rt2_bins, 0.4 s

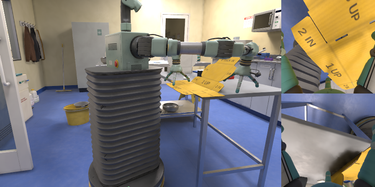R 630 -377 830, 7 17 -98, -84 54 3, 142, tips 0 -109 127, 95 55 129, -95 55 128. L 447 9 814, 2 -1 -100, 94 -33 2, 142, tips 0 108 128, 96 -55 128, -95 -55 129. Base. Camera -435 -991 1071, 48 84 -25, 87 -49 -1

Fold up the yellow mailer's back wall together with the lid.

0 128 128 128 128 128 128 0 128 128 128 128 128 128 128 128 128 139 191 129 125 119 128 0 128 128 128 128 128 128 128 128 128 128 128 128
